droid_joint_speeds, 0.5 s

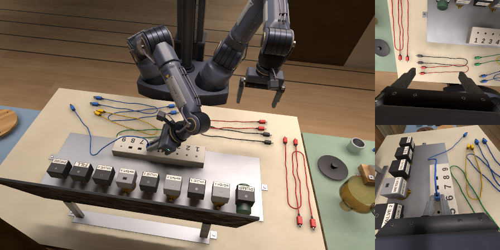R joints -37 70 -10 57 -43 95 134, 540 -48 70, 0 -71 -70, -100 0 -1, 13. L joints -9 7 -11 92 -19 81 1, 410 301 233, 0 0 -100, -1 -100 0, 110. Torso joints 475. Base. Camera 1046 137 797, -65 -7 -75, -14 99 3

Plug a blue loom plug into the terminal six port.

[0.01, 0.04, 0.00, 0.00, 0.00, -0.04, 0.02, 1.00, 0.00, 0.01, 0.00, -0.01, 0.00, 0.00, 0.00, 0.00, -0.001, 0.000, 0.000, 0.000]
